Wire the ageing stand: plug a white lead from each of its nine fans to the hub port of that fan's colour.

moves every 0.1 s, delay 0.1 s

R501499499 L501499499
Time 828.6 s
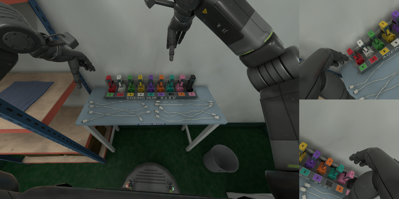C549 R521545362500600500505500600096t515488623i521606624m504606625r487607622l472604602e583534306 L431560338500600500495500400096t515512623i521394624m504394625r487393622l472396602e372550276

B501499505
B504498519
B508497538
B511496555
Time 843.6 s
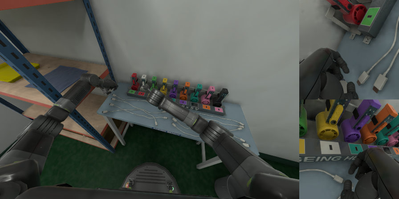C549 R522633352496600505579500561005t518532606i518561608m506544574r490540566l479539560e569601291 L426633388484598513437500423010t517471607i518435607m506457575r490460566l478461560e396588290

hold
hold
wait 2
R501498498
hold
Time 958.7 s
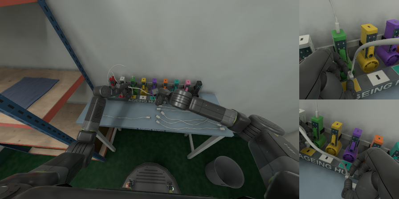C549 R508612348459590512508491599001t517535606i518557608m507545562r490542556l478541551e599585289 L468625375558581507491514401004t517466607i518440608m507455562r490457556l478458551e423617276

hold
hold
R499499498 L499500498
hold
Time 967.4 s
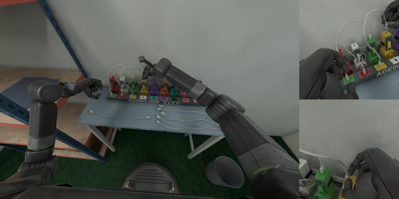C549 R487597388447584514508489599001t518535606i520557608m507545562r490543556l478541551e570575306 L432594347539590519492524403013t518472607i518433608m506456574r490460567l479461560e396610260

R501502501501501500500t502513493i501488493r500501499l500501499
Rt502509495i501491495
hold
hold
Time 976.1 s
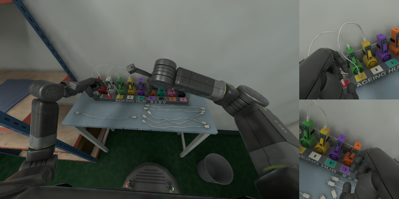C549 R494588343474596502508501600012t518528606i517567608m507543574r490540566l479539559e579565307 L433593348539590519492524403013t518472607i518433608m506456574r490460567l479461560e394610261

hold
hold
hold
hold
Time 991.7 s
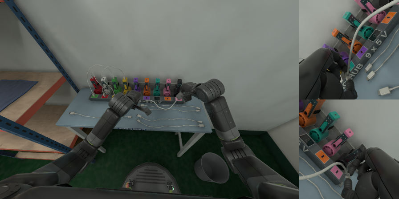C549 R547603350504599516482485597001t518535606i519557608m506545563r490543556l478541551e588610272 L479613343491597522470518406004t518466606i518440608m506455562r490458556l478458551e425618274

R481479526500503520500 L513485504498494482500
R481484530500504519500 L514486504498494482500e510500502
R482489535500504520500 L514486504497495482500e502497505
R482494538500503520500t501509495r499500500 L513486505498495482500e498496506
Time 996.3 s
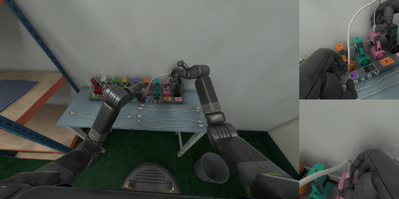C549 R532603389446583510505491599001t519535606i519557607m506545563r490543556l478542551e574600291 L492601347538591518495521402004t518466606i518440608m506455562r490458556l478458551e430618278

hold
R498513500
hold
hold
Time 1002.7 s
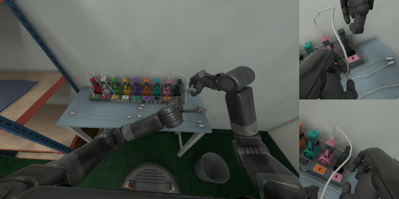C549 R555590347474596513505488599013t518527606i518566608m506544574r490541566l478539559e596603275 L543610331538591516494520402004t518467606i518440608m506455562r490457555l478458551e452611288

R551505482506499500500 L540509515499501499500t502487493i503513492e522466526
R551506482505500500500 L529510519t501485492i503515491e515470522
R549505483505500500500 L513510524t502483491i503516489e503473520
R546505484505500500500 L499510528t502483491i501517489e493474521
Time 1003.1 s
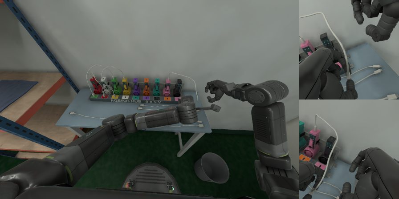C549 R575592340473594520505480598013t518527606i518566608m506544574r490541566l478539559e606606256 L559615337538591515494519402004t518466606i521441608m506455562r490457555l478458551e461598299

R530503490504500499500 L486511534499500499500e483475521
L480511537e479476519
R500499500 L479510539t502484491i504515490e482483513
R498499500 L482510539499501500500t502482490i504517489e489490507
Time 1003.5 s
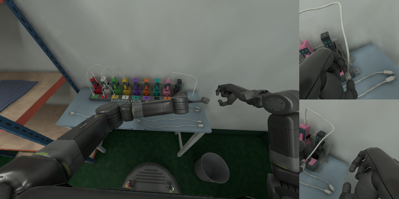C549 R586594337474593525504476597013t518527606i518566608m506544574r490541566l478539559e610606244 L554619351539591515494518402004t518467606i518441608m506455562r490457555l478458551e455588307

L489510536t501486493i503513492e498495503
L496508533t501490495i502511494e505490504
L500508526t501488494i502512492e507486506
L500508518t501486493i501514491e507486506
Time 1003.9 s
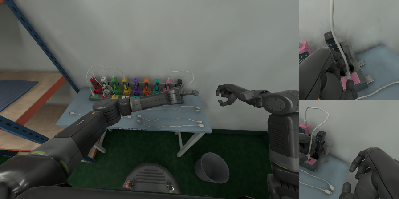C549 R586594337474593525505476597013t518527606i518566608m506544574r490541566l478539559e610606244 L551624365539591513493517402004t518466606i519440608m506455562r490457555l478458551e454584309

L499505509t502484491i504515490e504492503
Lt501488494i502512493e502496501
Lt501493497i499508495
L499499499
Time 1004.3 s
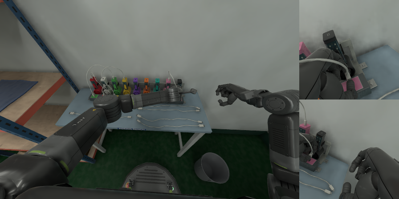C549 R586594337474593524505476597013t518527606i518566608m506544574r490541566l478539559e610606244 L551626369539591514493518402004t518466606i518440608m506455562r490457555l478458551e455580311

hold
hold
hold
R498499500
hold
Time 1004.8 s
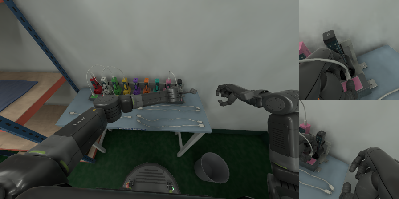C549 R586594337474593524505476597013t518527606i518566608m506544574r490541566l478539559e610606244 L551626369539591514493518402004t518467607i518441608m506455562r490457555l478458551e455580311

hold
R499498499
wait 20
L499499499500501499500
L499501500497504498500
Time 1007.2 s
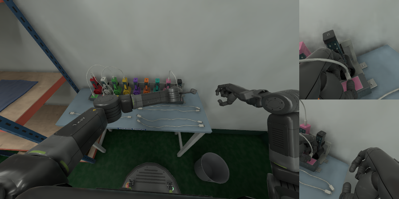C549 R586594337474593524505476597013t518527606i518566608m506544574r490541566l478539559e610606244 L551626369539591514493518402004t518467607i518441608m506455562r490457555l478458551e455580311

L498504501495507497500
L498504502496506498500
L499503500
L499503499
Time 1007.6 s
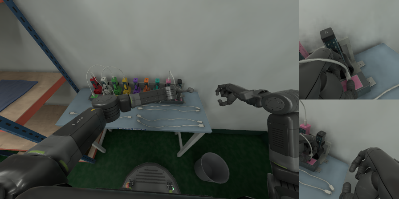C549 R586594337474593524505476597013t518527606i518566608m506544574r490541566l478539559e610606244 L550627369542590506487513402004t518467607i518441608m506455562r490457555l478458551e454580311

L499503498
L499502498
L500501497
hold
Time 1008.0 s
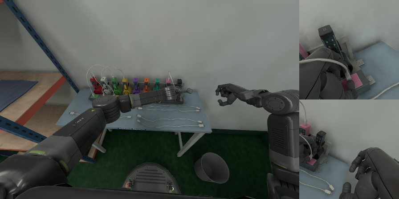C549 R586594337474593524505476597013t518527606i518566608m506544574r490541566l478539559e610606244 L550629369542590506486513402004t518467606i518440608m506455562r490457555l478458551e454581311

L499500497
L499502498t500490495i502510495
L498504499t500488494i502511494
L497506500t500487493i502513493
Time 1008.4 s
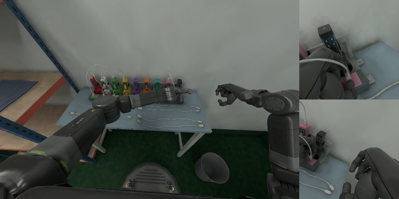C549 R586594337474593524505476597013t518527606i518566608m506544574r490541566l478539559e610606244 L551629369542590506486513402004t518466606i518440608m506455562r490457555l478458551e454581311

L497507500t501485492i503515491
Lt501484491i503517490
Lt501483490i504517489
L498505499
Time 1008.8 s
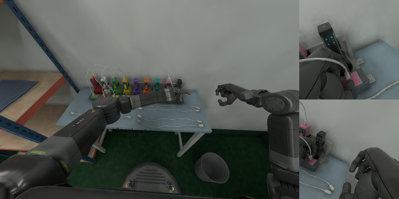C549 R586594337474593525505476597013t518527606i518566608m506544574r490541566l478539559e610606245 L550630369543590506486514402004t518466606i518440608m506455562r490457555l478458551e454582311

hold
hold
hold
L499502499t500491496i502509496
L499499499500500500500t500501500i500501500
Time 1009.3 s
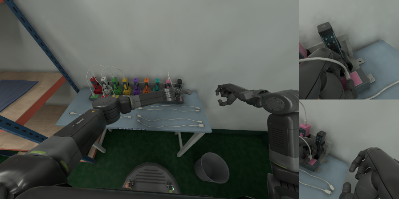C549 R586594337474593524505476597013t518527606i518566608m506544574r490541566l478539559e610606245 L550630369543590507486514402004t518466606i518440607m506455562r490457555l478458551e454582311

Li500499500
Lt500502501i499498500
Lt500503501i500497500
L499498500500500499500
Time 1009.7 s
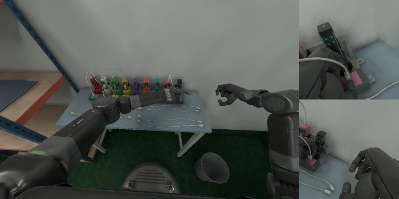C549 R586594337474593524505476597013t518527606i518566608m506544574r490541566l478539559e610606245 L550630369543590506486514402006t518468606i518438608m506455562r490457555l478458551e453582310

L499493499497498498500t500501500i500499500
L499488499494495497500i500499500m500501504r500501502l500501501
L499484499493494496500
L499485499493494496500m500501505
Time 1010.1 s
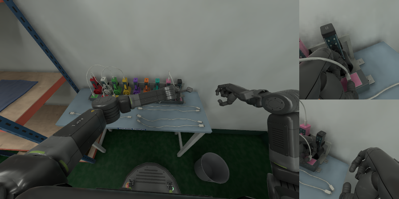C549 R586594337474593524505476597013t518527606i518566608m506544574r490541566l478539559e610606245 L550628369545589503491509401008t518469606i518437608m506456564r490457556l478459551e453581311

L498490499495496498500t499500500r500501502l500500501
Li499499500l501500501
L499498500l501500501
Lt500497500i500502500m500500506r500502508l501502507
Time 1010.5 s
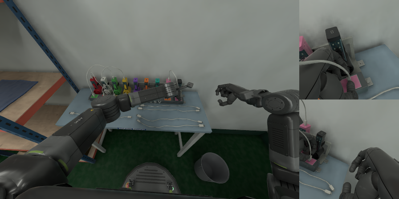C549 R586594337474593524505476597013t518527606i518566608m506544574r490541566l478539559e610606245 L550625368547588501495503400008t518469606i518437608m506456568r490458558l478459552e453580311

Lt500495500i501505500
Lr500501506
Lm500500502l500500502
Li500502500
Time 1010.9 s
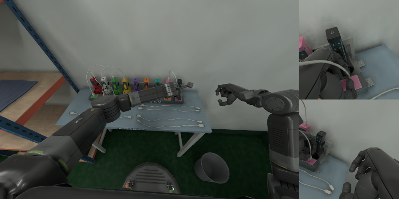C549 R586594337474593524505476597013t518527606i518566608m506544574r490541566l478539559e610606244 L550625368547588501495503400000t518464606i519441608m506457574r490460566l479461559e453580311

Lt500501500i499500500
Lt500500499i500504499m500500499r500500499
Lt500501500i500501500m500499500r500499500
Lt500498499i500502499
L499501500t500499501i500499501m500500501r500500501
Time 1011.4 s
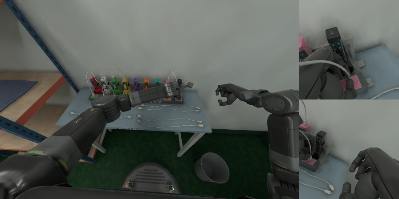C549 R586594337474593524505476597013t518527606i518566608m506544574r490541566l478539559e610606244 L550625368547588501495503400000t518465606i519444607m507457573r490460565l478461559e453580311

L499503501e502498500
L499506501e502497501
L499509501e502497501
L499512500e502499500
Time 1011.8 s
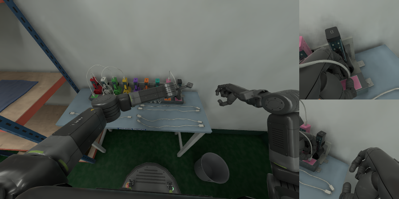C549 R586594337474593525505476597013t518527606i518566608m506544574r490541566l478539559e610606245 L551625369547588501495504400000t518463606i519443608m507457574r490460566l478461559e454579312

L498514500i499499501e502499500
L497514500t498502501
Lt499500500i500501500m500500499r500500498l500500499
Lt499498499i500504499m500500497r500500497l501500497
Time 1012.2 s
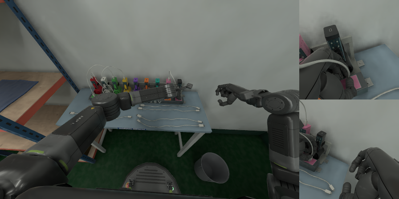C549 R586594337474593525505476597013t518527606i518566608m506544574r490541566l478539559e610606245 L551627370548588501495504400000t519462605i519443606m507457574r490460566l478461559e454578313

L498509499t499497500i501504499m500500498r500500498l501500498
L498503499t499500501i500501501
L498496499500500501500t498503502i499497502m500500501r500500501l500500501
L496492498504499504500t498508504i498493502m500500502r500500502l500500502
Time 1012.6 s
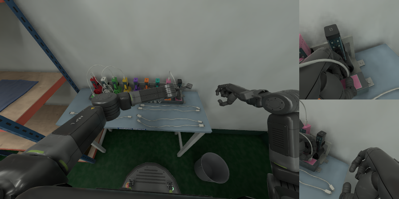C549 R586594337474593525505476597013t518527606i518566608m506544574r490541566l478539559e610606245 L551627370547588501495504400000t519461604i519444606m507457572r490460564l479461557e454578312

L493491498509498507500t499508504
L492491498511498509500t500505501i499494501
L492492498511499510500
L492492497511499510500i500499500
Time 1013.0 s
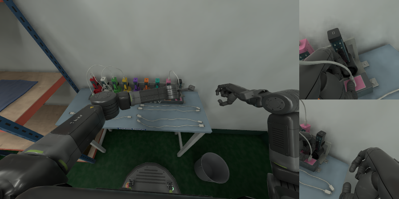C549 R586594337474593524505476597013t518527606i518566608m506544574r490541566l478539559e610606245 L548625369540591510496513401007t518469608i518437608m507457574r490460566l479461559e453576313

L492494497511498510500
L495495498508499506500i500501500
L498497499e503495501
hold
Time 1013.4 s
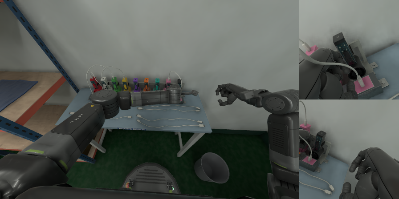C549 R586594337474593524505476597013t518527606i518566608m506544574r490541566l478539559e610606245 L545622369528593524496526403008t518469606i518436608m507457574r490460566l479461559e454575313

hold
hold
hold
R497507500498500500500t499497500i499503500 L497494480t500503500i500497500
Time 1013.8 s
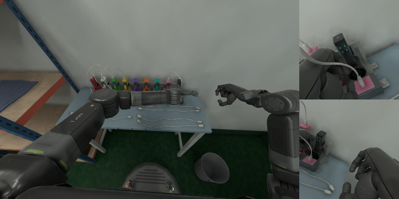C549 R586594337474593524505476597013t518527606i518566608m506544574r490541566l478539559e610606244 L545623369528593524495526404008t518469607i518437608m507457574r490460566l479461559e454574313

R496515501495500499500t499491502i499509500 L494488462500500501500
R495520501494500498500t498488503i498514503 L488487455499500502500e484498503
R495518501495501497500t497485510i498517511 L481490461498500504500t500499500i500501500e483495503
R494519502495501498500t498485515i498516517 L472495472497501506500t500499500e479494503
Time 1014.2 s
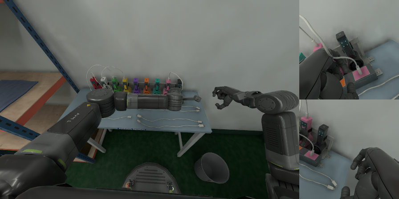C549 R585601338476595518504483598031t516515610i516580612m506544574r490541566l478539559e609607245 L541619354525594523495525403012t518472606i518434608m507457574r490460566l479461559e448574314

R495519502494500498500t501486514 L465499481497503509500e474493503
R495520502494500498500t503491508i500503506 L456504490496503512500e470491503
R495519502494500498500t502497503i501501501 L451505496495504513500e467489502
R495519502495500498500t499500501 L449506500494504514500e465487500
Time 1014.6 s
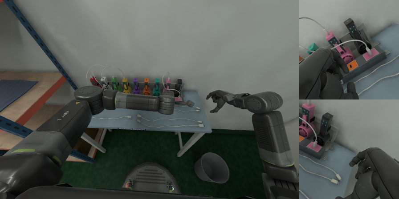C549 R583608338478597511504490599050t517502624i515590625m506544574r490541566l478539559e608608245 L527619349514597519489520403010t518471606i518436608m507457574r490460566l479461559e440571315

R495519502495500498500t498499500i500502500 L447508501494504514500e467486499
R495519501495500498500t498499500 L449509502495503514500
R496519501494501498500 L450511503495503513500
R496519502494500498500 L452511505495503513500
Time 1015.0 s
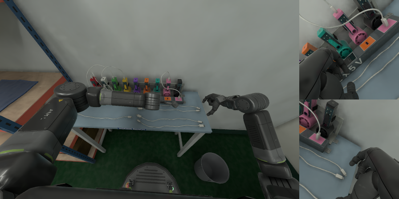C549 R582617339480598504504497600051t515501624i515592625m506544574r490541566l478539559e607609247 L506623349496599511481510402010t518471606i518436608m507457574r490460566l479461559e426566314

R495519502495500498500 L454514507495503512500e475492494
R495519502495500498500 L462518511497503509500e482496495
R495518502495500498500 L471520513498502506500e489500496
R496519502495500498500 L484515509e494503497
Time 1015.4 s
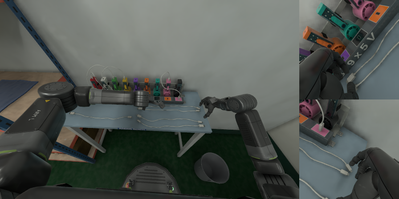C549 R581625340483598496505505600052t515501624i515592625m506544574r490541566l478539559e606609248 L489630353482598506476501403010t518471606i518436608m507457574r490460566l479461559e416564312

R496517501495500498500 L493505504
R497511500
hold
R499499499 L500499499500500501500
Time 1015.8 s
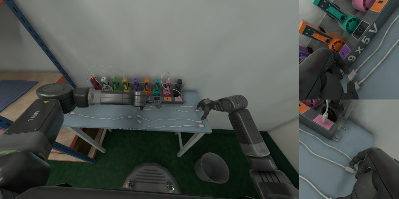C549 R579631340485598490505511599052t515501624i515592625m506544574r490541566l478539559e604610250 L486633355481598505475500403010t518471606i518436608m507457574r490460566l479461559e414565311

hold
L500499499500500500500
hold
hold
Le497516495
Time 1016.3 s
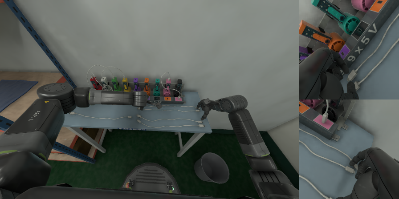C549 R579631340485598490505510599052t515501624i515592625m506544574r490541566l478539559e604610250 L486633355480598505475500403010t518471606i518436608m507457574r490460566l479461559e415565311

Le496531490
Le496540486
Le499539485
Le502539483
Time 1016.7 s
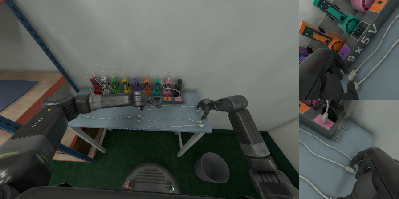C549 R579631340485598491505510599052t515501624i515592625m506544574r490541566l478539559e604610250 L487632354480598505475500403010t518471606i518436608m507457574r490460566l479461559e413574308

Le505538482
Le508537481
Le511536481
Le514535480
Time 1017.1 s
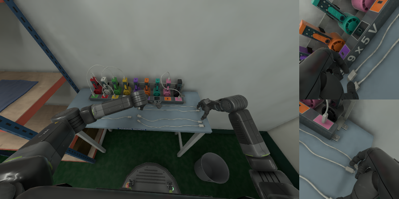C549 R579631340485598491505510599052t515501624i515592625m506544574r490541566l478539559e604610250 L486633355480598505475500403010t518471606i518436608m507457574r490460566l479461559e415590301

Le517534479
Le519532478
Le522531477
Le522526479
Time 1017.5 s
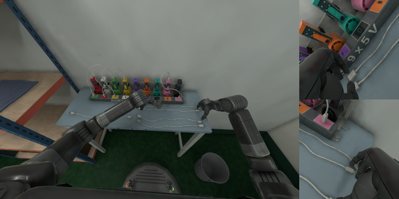C549 R579631340485598491505510599052t515501624i515592625m506544574r490541566l478539559e604610250 L486633355480598505475500403010t518471606i518436608m507457574r490460566l479461559e422603293

hold
hold
hold
L498499500
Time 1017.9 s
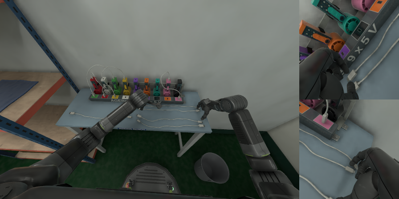C549 R579631340485598491505510599052t515501624i515592625m506544574r490541566l478539559e604610250 L486633355480598505475500403010t518471606i518436608m507457574r490460566l479461559e427610288

hold
R500499500500500499500t500502500i500497499
R500499501501498497500t500505497i500491490
R501499503502496495500t501510490i501487482
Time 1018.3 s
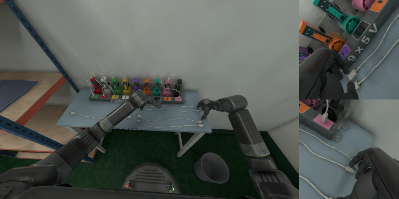C549 R580631340486599490505510599050t515502624i515590625m506544574r490541566l478539559e604610250 L486633355480598505475500403010t518471606i518436608m507457574r490460566l479461559e427610288

R501499505502494494500t501512483i501489484
R502499505502494494500t501509485i502491491
R501499505502494494500t500510490i501490498
R501499504502494494500t501510497i502488500
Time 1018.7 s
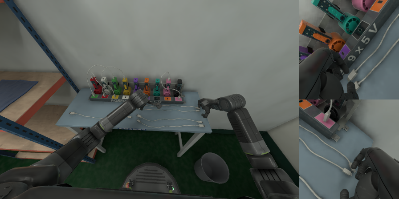C549 R581632342494600492498507600029t516515608i516575608m506544574r490541566l478539559e605609251 L486633355480598505475500403010t518471606i518436608m507457574r490460566l479461559e427610288

R501499504503494494500t501511499i501490500
R502499504503493494500t501509500i500495500
R501500504503493494500t501506500i500497500
R501500504502494494500t500501500
